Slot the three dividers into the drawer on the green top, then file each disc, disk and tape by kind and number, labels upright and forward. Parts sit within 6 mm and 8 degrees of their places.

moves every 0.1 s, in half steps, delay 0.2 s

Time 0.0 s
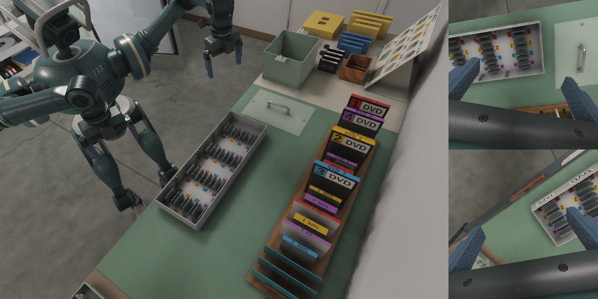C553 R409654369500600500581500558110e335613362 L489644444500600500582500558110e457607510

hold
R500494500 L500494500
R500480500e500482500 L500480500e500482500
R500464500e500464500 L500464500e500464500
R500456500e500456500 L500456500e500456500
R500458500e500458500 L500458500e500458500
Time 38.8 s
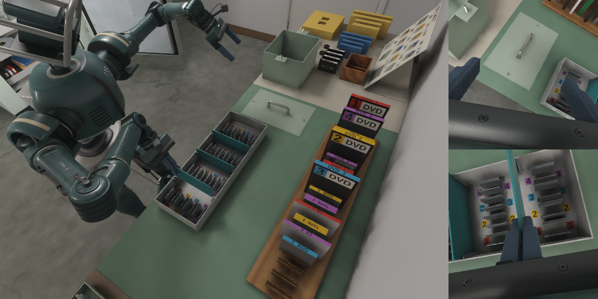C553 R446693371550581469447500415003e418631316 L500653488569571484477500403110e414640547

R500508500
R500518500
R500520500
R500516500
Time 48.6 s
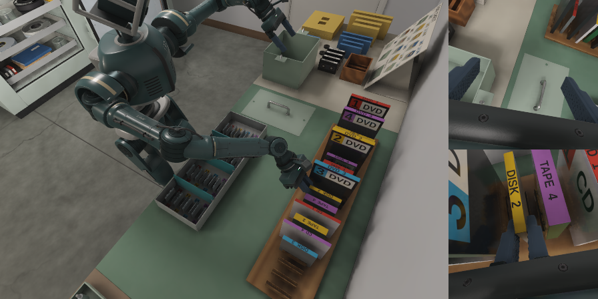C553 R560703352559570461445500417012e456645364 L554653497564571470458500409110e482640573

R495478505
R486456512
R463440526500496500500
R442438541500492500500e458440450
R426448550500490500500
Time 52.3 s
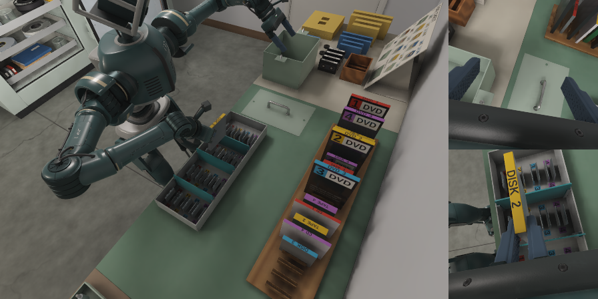C553 R476680403534579552584499446012e398628329 L554653497564571470458500409110e482640573

R500516500
R502512502
R504510503502500500500
R500514498505500497500
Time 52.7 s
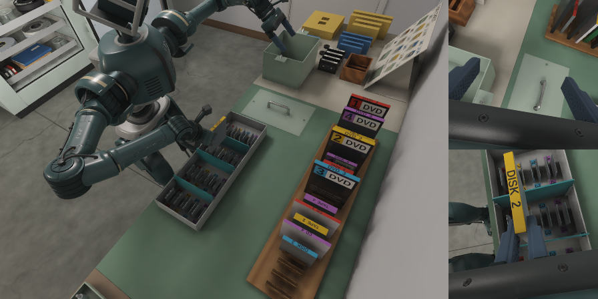C553 R476685404533579552584499446012e400629329 L554653497564571470458500409110e482640573

R495520493509500494500
R494540491514500492500
R494560491514500490500
R495554493509500494500
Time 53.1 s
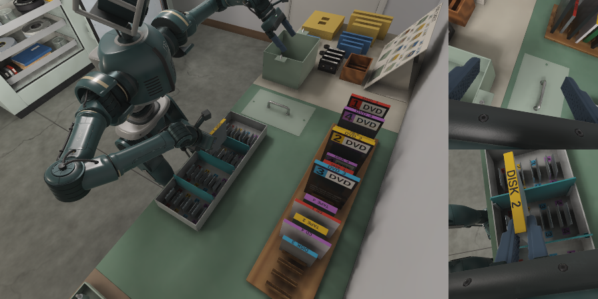C553 R476689403536575556584500446012e398632328 L554653497564571470458500409110e482640573

R498540498
R500534500
R500534500
R500526500
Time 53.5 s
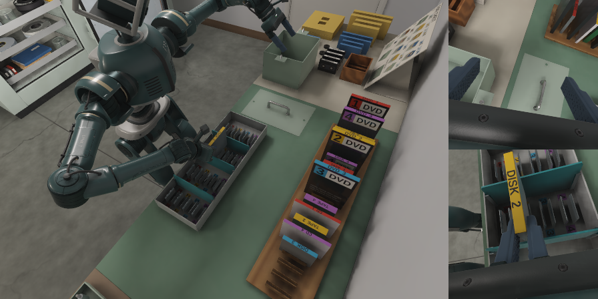C553 R475700402538571560584500446012e395639328 L554653497564571470458500409110e482640573

R500512500
R498504500
hold
hold
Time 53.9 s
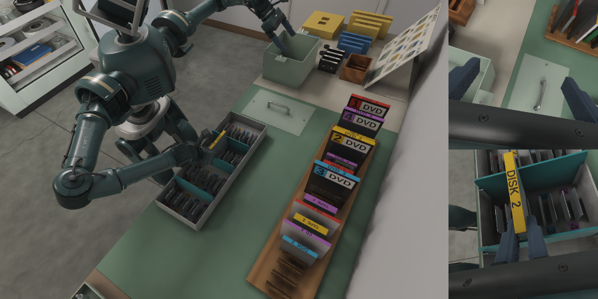C553 R475704402538571560584500446012e396641328 L554653497564571470458500409110e482640573

R500502500500500500510
hold
hold
hold
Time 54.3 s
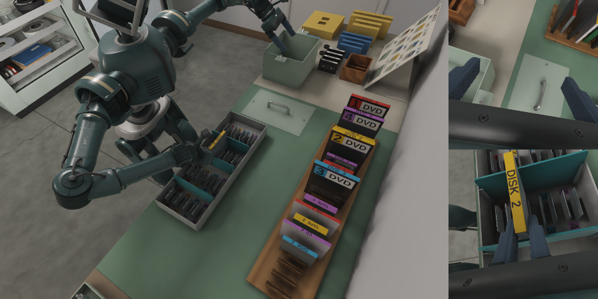C553 R475705402538571560584500446019e396641328 L554653497564571470458500409110e482640573

R498496498
R492484488
R484468475
R483444460500504500500
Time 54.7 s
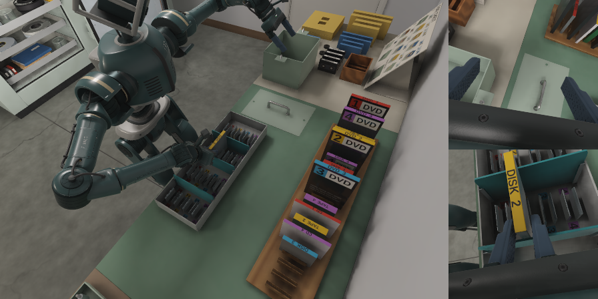C553 R475704401538571560584500446022e396641328 L554653497564571470458500409110e482640573

R491426450500510500500
R509420447500520500500e456478506
R532422447500528500500
R542434445500534500500
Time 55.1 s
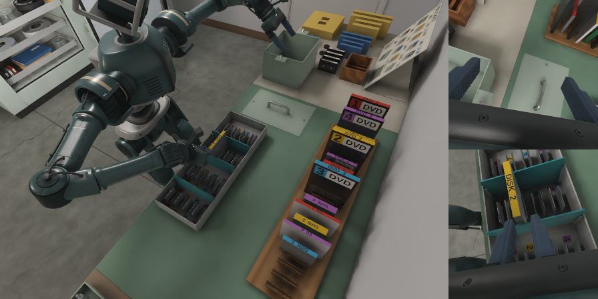C553 R472691391542571557581499441022e384639328 L554653497564571470458500409110e482640573

R545450441500536500500
R543468439500536500500
R543482441500536500500
R543496441500536500500
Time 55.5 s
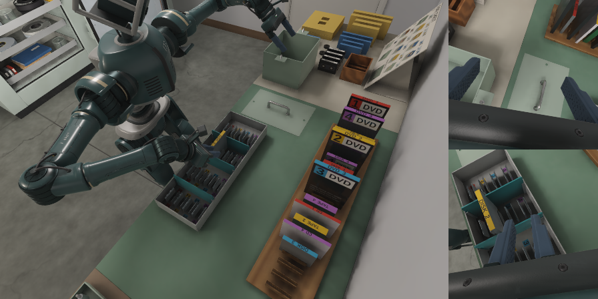C553 R481677379555571545563499423022e381635328 L554653497564571470458500409110e482640573

R543504441500536500500
R543510441500536500500
R541514440500536500500e524486500
R539518440500536500500
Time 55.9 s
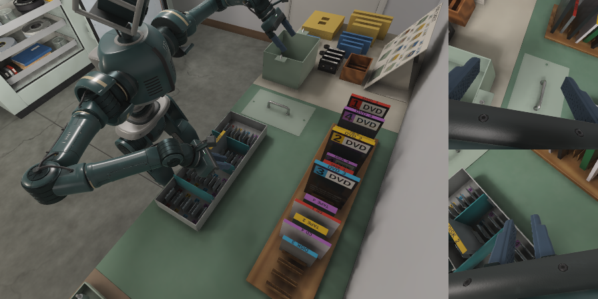C553 R492677364566571526537500407022e384633328 L554653497564571470458500409110e482640573

R539516438498536498500
R539516440498536500500
R539516438500538500500
R539516440500536500500
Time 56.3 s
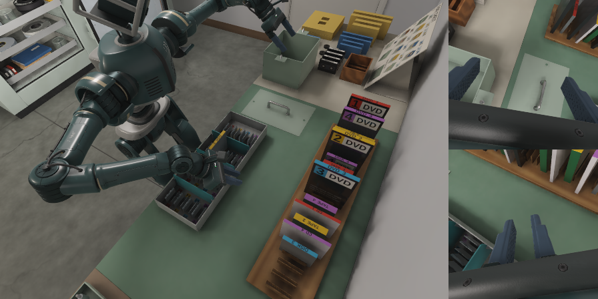C553 R500680353570570510514500401022e389632328 L554653497564571470458500409110e482640573

R539518440500536500500
R537516440500536500500
R537516440500536500500
R537516440498538500500e552500507
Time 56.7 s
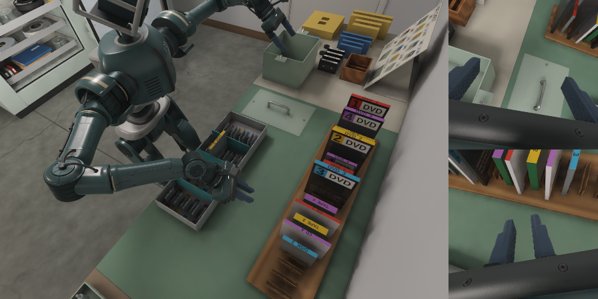C553 R509684339570571490486500401022e398631329 L554653497564571470458500409110e482640573

R535516439498536500500e553500509
R532516443500534500500e551502511
R529516448500532500500e549504513
R523510461500524500500
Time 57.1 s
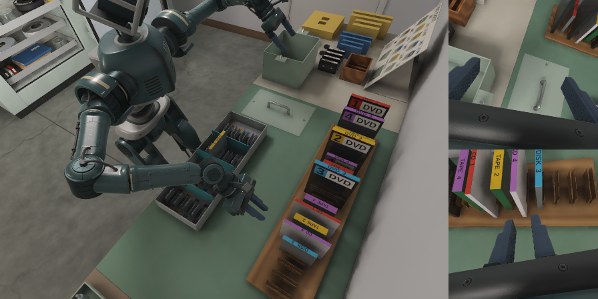C553 R518687326565570471459500409022e408632330 L554653497564571470458500409110e482640573

R515506474498516500500
R506502489
R500502498500502500500
R500500500
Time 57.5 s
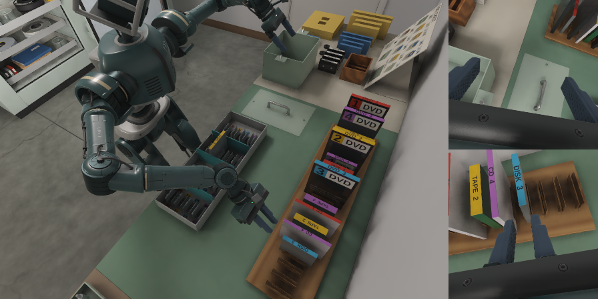C553 R522689319559570461445500416022e417633333 L554653497564571470458500409110e482640573

hold
R502502498
R509512494
R519524487
R527532483
